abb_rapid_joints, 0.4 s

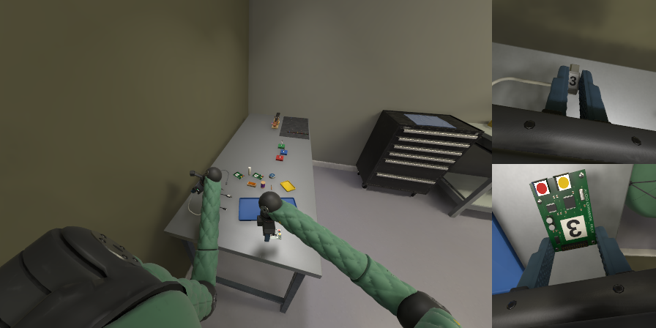R joints 46 11 -76 107 -131 104 144, 543 181 84, 0 0 -100, -86 -51 0, 49. L joints 11 2 30 108 134 98 58, 575 662 89, -15 68 -72, 97 22 0, 14. Torso joints 861. Camera 138 48 785, 69 41 -59, 51 -86 0
T_ROB_R: MoveAbsJ [46.4,10.5,-75.7,106.7,-131.1,104.4,144.5], vmax, fine, tool0;
T_ROB_R: g_MoveTo 48.7;
T_ROB_L: MoveAbsJ [11.3,2.4,29.5,107.6,134.4,98.2,58.0], vmax, fine, tool0;
T_ROB_L: g_MoveTo 13.7;
Set_torso [861.0];

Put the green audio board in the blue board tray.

T_ROB_R: MoveAbsJ [45.9,11.1,-72.3,107.2,-126.1,103.2,142.1], vmax, fine, tool0;
T_ROB_R: g_MoveTo 39.1;
T_ROB_L: MoveAbsJ [9.0,2.7,27.9,113.3,137.0,94.4,55.7], vmax, fine, tool0;
T_ROB_L: g_MoveTo 0.0;
